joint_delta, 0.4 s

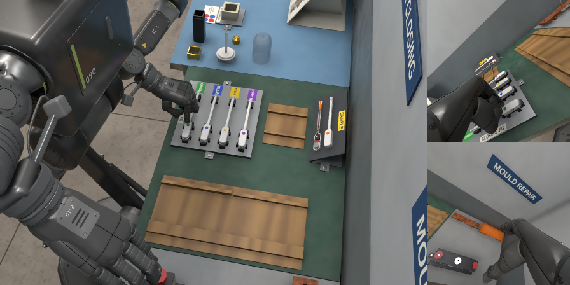R joints 41 111 -9 125 105 -74 31, 310 -383 494, 0 0 -100, 100 0 0, 96, tips 15 -12 123, 21 106 124, 4 106 125, -13 107 122, -28 104 102. L joints 10 54 -102 135 -47 -96 109, 152 193 56, 23 3 -97, -96 -17 -23, 0, tips 21 -44 80, 18 -47 124, 6 -44 74, -10 -40 66, -22 -39 60. Torso joints 380. Base. Camera 532 -590 1102, -22 56 -80, 93 36 0

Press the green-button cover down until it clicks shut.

L499492498488490503498500t500500500i499499500m500500500r500500501l500500500 B500500500
